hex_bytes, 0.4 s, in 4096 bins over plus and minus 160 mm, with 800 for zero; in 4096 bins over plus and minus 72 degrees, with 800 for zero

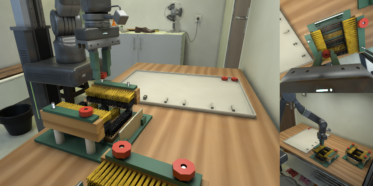R -106 150 510, 0 100 1, -60 0 -80, 27. Base. Camera 301, 0 38 92, 100 1 0

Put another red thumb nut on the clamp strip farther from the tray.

7CFCD27E97FE80C67BDBB800800800
